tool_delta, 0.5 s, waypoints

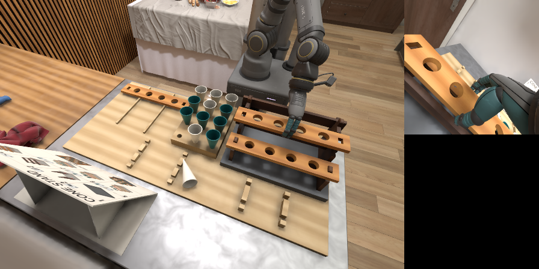R 272 464 420, 0 100 0, -38 0 -92, 54, tips 13 4 105, 17 71 105, 3 71 105. Base. Camera 636, 1 77 64, 100 -1 0

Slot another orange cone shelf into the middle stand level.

R500494512501500500485t501523498i500485498m500492499 B500500500
